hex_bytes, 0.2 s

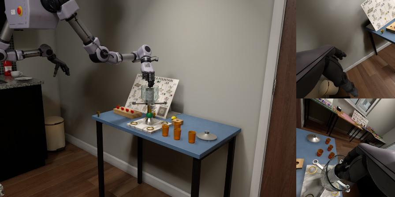R 18 285 1521, 1 100 -1, 22 -1 -98, 20, tips 15 27 124, 22 61 125, 5 61 126, -12 43 56, -28 40 50. L -668 293 1918, 0 100 0, -65 0 -76, 96, tips 15 12 123, 26 -105 124, 5 -106 125, -16 -106 122, -40 -102 103. Base. Camera 562, 0 24 97, 100 -1 0

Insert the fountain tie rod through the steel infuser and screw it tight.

8077F98097FD8077ECF297E975983280C86F826800852824800800800800800800800800800800800800000800800800800800800800800800800800800800800800800800800
